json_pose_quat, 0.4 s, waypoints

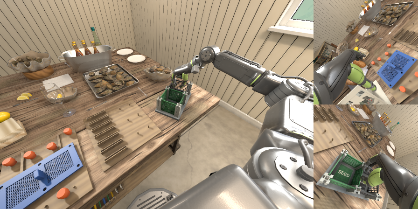R 529 -373 168, 5 -2 -100, 84 54 3, 20, tips 15 29 124, 24 64 125, 6 64 125, -10 41 65, -22 40 58. L 353 412 324, 1 -1 -100, -100 0 -1, 96, tips 15 12 123, 21 -106 124, 4 -106 125, -13 -107 122, -28 -104 102. Base. Camera 94 -34 547, 64 -30 -71, -42 -91 0
{"right": {"position": [0.529, -0.373, 0.168], "rotation": [0.028, 0.478, 0.878, 0.002], "gripper": 0.020, "thumb": [0.015, 0.029, 0.124], "index": [0.024, 0.064, 0.125], "middle": [0.006, 0.064, 0.125], "ring": [-0.010, 0.041, 0.065], "little": [-0.022, 0.040, 0.058]}, "left": {"position": [0.353, 0.412, 0.324], "rotation": [0.000, 0.707, -0.708, 0.004], "gripper": 0.096, "thumb": [0.015, 0.012, 0.123], "index": [0.021, -0.106, 0.124], "middle": [0.004, -0.106, 0.125], "ring": [-0.013, -0.107, 0.122], "little": [-0.028, -0.104, 0.102]}, "base": [0.000, 0.000, 0.000]}

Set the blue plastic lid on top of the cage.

{"right": {"position": [0.510, -0.227, 0.174], "rotation": [0.018, 0.527, 0.850, 0.002], "ring": [-0.010, 0.041, 0.066], "little": [-0.021, 0.039, 0.060]}, "left": {"position": [0.353, 0.413, 0.324], "rotation": [0.000, 0.706, -0.708, 0.004]}}
